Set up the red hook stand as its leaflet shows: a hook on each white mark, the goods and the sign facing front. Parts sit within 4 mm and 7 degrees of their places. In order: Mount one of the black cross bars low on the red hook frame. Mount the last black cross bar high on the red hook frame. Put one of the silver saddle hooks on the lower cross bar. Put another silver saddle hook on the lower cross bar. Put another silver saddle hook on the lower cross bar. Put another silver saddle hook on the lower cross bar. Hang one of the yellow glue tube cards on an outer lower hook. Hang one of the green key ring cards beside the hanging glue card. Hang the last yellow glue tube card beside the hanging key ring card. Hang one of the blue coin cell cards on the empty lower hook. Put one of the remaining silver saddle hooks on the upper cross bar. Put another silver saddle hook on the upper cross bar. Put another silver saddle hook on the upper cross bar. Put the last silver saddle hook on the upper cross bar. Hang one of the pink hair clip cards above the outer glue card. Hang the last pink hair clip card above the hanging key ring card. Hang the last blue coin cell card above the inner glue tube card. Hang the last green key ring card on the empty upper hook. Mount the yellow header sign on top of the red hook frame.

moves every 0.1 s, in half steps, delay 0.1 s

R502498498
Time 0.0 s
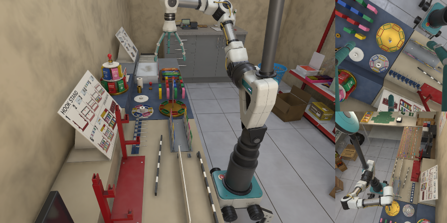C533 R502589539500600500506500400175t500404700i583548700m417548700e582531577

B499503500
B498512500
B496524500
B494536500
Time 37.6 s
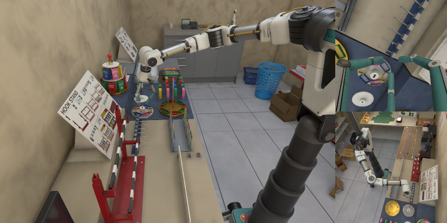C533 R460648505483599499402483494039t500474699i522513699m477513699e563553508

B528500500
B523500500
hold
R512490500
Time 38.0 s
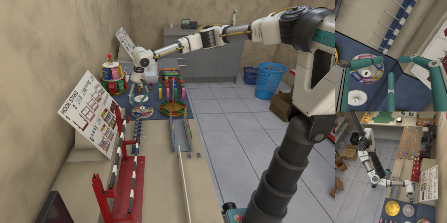C533 R450648504483599499402483494039t500474699i522513699m477513699e553553508

hold
hold
hold
hold
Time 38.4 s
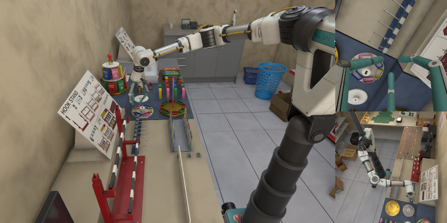C533 R450647505483599499402483494039t500474699i522513699m477513699e553553508

hold
hold
hold
R504514497
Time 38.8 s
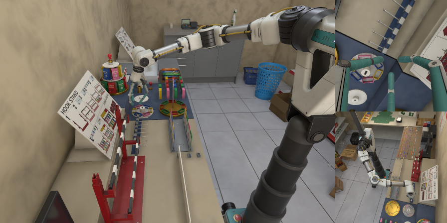C533 R450648504483599499402483494039t500474699i522513699m477513699e553553508

R504532497
R506560499
R504578499
R506590499
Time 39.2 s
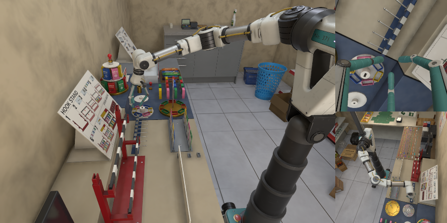C533 R450653505483599499402483494039t500474699i522513699m477513699e552556506

R506584499
R506568499
R504546497
R502524498
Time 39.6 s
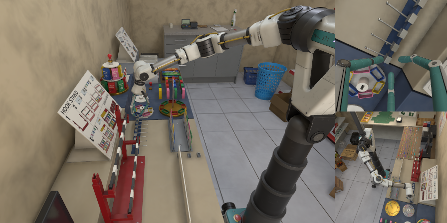C533 R451669505483599499402483494039t500474699i522513699m478513699e550563500

hold
hold
hold
R503500495500498502500t500502500i498499500m502499500
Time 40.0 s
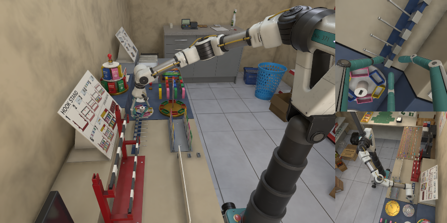C533 R451672505483599499402483494039t500474699i522513699m477513699e549565498

R501502494t500504500i496498500m504498500
Rt500504500m504498500
Rt500504500i496498500m504498500
Rt500504500i496498500m504498500
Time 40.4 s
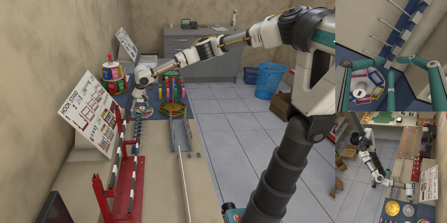C533 R450673504482598499402482493031t500478699i519511699m481511699e549566498

Rt500504500m504498500
Rt500499500i497498500m504498500
Rt500499500i497498500m504498500
Ri497498500m504498500
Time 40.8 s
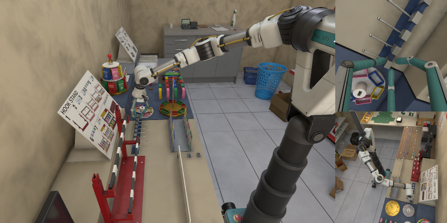C533 R450673504482598499402482493023t500479699i515509699m486508699e549566498

Ri497498500m504497500
R504496497i497498500m504497500
Ri497498500m504497500
Ri497498500m504498500
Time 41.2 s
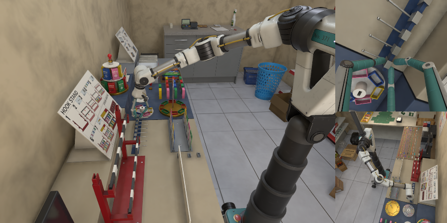C533 R450673504482598499402482493017t500479699i511506699m491505699e549566498

Ri497498500m504498500
Ri497498500m504497500
Ri496498500m504497500
hold
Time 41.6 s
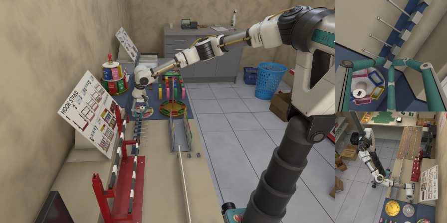C533 R450673504482598499402482493012t500479700i508504699m494504700e549566498

R506496497i496498500
Ri496497500
Rt500507498i491495496m510493495
Rt500515495i483490491m519488490
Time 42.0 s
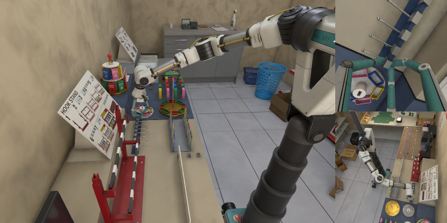C533 R450673504482598499402482493011t500478700i506504700m495504701e549566498

R506494499t500520493i477486487m526484486
R506478499
R506458497e502478516
R507440491
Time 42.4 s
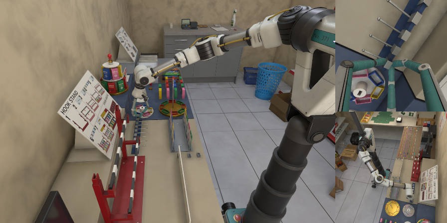C533 R450672504482598499402482493006t500482698i504503699m497503700e550565499

R509436480
R517438451
R523444418
R529448393
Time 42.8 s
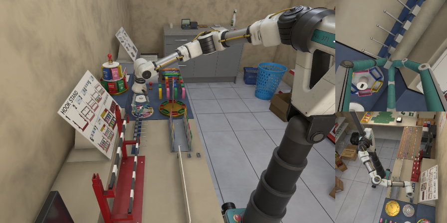C533 R452661499482598499402482494006t500481698i504503699m497503700e553560505

R533448380
R534452374e501488506
R536454374e496490501
R536458374e491496493
